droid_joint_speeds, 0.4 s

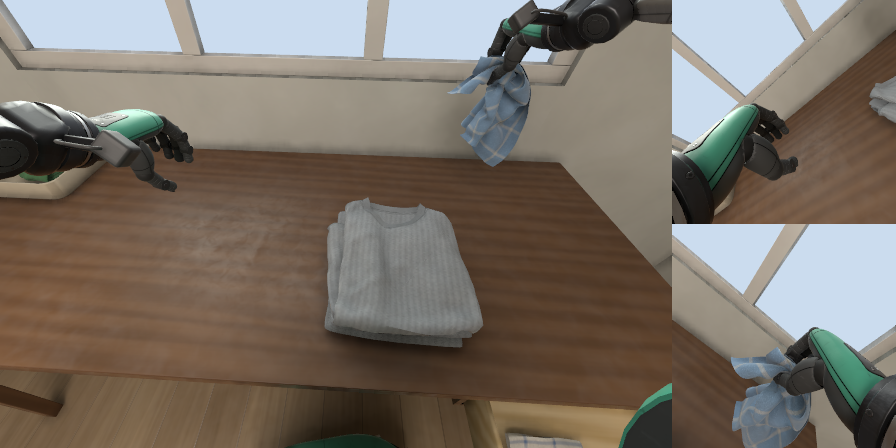R joints -34 123 31 86 83 -23 39, 660 -399 1169, 43 -1 -90, 90 -2 43, 0, tips 16 35 124, 21 51 126, 4 50 126, -13 47 122, -27 49 109. L joints 35 51 -18 127 45 -73 26, 511 186 1094, 33 -10 -94, -89 30 -34, 39, tips 15 -20 124, 21 -74 125, 4 -74 125, -12 -75 122, -28 -76 109. Torso joints 297. Base. Head -8 42. Camera 114 -12 1354, 68 -10 -72, -14 -99 1

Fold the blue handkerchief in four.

[0.12, -0.06, -0.04, 0.20, -0.27, -0.02, 0.25, 1.00, 0.000, 0.000, 0.000, 0.000, 0.000, 0.000, 0.000, 0.000, 0.000, 0.000, 0.000, 0.000, 0.000, 0.000, 0.000, 0.00, 0.00, 0.00, 0.00, 0.00, 0.00, 0.00, 0.59, 0.000, 0.000, 0.000, 0.000, 0.000, 0.000, 0.000, 0.000, 0.000, 0.000, 0.000, 0.000, 0.000, 0.000, 0.000, 0.000, 0.000, 0.000, 0.000, 0.00, 0.00]
